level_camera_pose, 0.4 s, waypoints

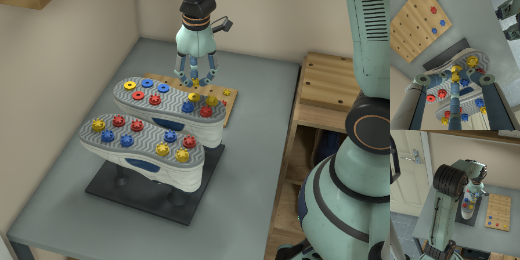R 8 651 849, 0 100 1, 12 1 -99, 17, tips 0 -16 147, 16 9 146, -14 8 147. Base. Camera 895, 1 70 72, 100 -1 0
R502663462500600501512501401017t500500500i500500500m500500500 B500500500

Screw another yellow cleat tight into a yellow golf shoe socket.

R501665460500600501527501404002t500503499i496499498m504497498
